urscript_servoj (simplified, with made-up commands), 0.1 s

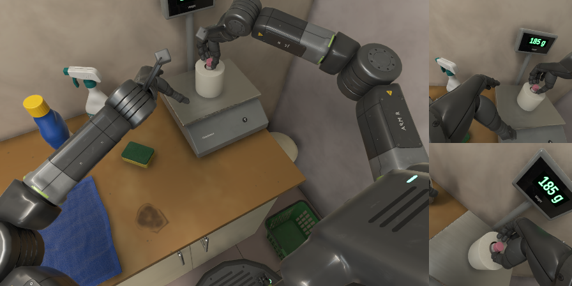R joints 108 30 -94 67 -101 66 -145, 676 -182 214, 1 0 -100, 100 9 1, 33, tips 15 23 125, 21 71 126, 4 70 125, -12 69 122, -28 70 109. L joints 98 30 -83 96 59 -52 102, 597 -23 246, 14 -70 -70, -98 -17 -2, 96, tips 15 16 121, 20 -106 124, 4 -110 123, -13 -111 120, -28 -108 100. Torso joints 260. Camera 112 154 738, 46 -31 -83, -50 -86 5
right: servoj([1.8780, 0.5208, -1.6404, 1.1610, -1.7686, 1.1436, -2.5301])
right: rq_move(168)
right: set_thumb([0.015, 0.023, 0.125])
right: set_index([0.021, 0.071, 0.126])
right: set_middle([0.004, 0.070, 0.125])
right: set_ring([-0.012, 0.069, 0.122])
right: set_little([-0.028, 0.070, 0.109])
left: servoj([1.7172, 0.5309, -1.4573, 1.6700, 1.0325, -0.9002, 1.7773])
left: rq_move(0)
left: set_thumb([0.015, 0.016, 0.121])
left: set_index([0.020, -0.106, 0.124])
left: set_middle([0.004, -0.110, 0.123])
left: set_ring([-0.013, -0.111, 0.120])
left: set_little([-0.028, -0.108, 0.100])
set_torso([0.260])

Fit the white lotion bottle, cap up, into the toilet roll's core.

right: servoj([1.9268, 0.5163, -1.6201, 1.1457, -1.7378, 1.1970, -2.5558])
right: rq_move(165)
right: set_middle([0.004, 0.071, 0.125])
right: set_ring([-0.012, 0.072, 0.122])
right: set_little([-0.028, 0.073, 0.109])
left: servoj([1.7176, 0.5314, -1.4573, 1.6711, 1.0320, -0.9005, 1.7781])
left: set_index([0.021, -0.109, 0.122])
left: set_little([-0.028, -0.107, 0.100])
